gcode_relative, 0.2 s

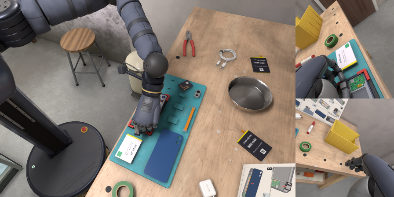R 373 13 280, 0 0 -100, 100 0 0, 96, tips 15 -12 123, 21 106 124, 4 106 125, -13 107 122, -28 104 102. L 457 368 26, 1 0 -100, -50 87 0, 9, tips 18 -30 107, 18 -63 108, 6 -44 64, -10 -42 58, -22 -41 52. Base. Camera 700 217 616, -45 33 -83, 66 75 -6

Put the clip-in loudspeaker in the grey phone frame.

T2 G91 G1 X0.3 Y0.6 Z-1.9 A0.0 B0.0 C0.0 S0.0
